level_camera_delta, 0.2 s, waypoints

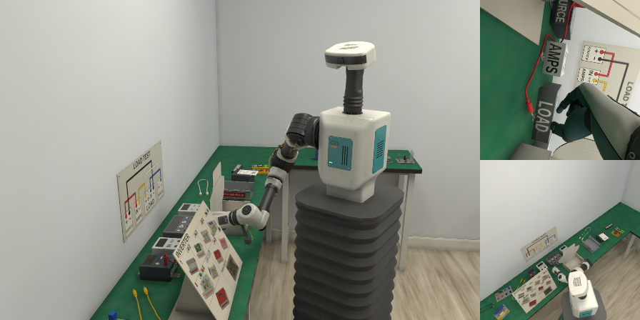R -138 840 1729, -41 51 75, -90 -9 -43, 9, tips 15 30 125, 16 63 125, 6 43 75, -10 40 66, -22 40 59. Base. Camera 920, 0 30 96, 100 1 0

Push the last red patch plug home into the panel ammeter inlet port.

R484523504499496494501t500500500i500500500m500500500r500500500l500500500 B500500500
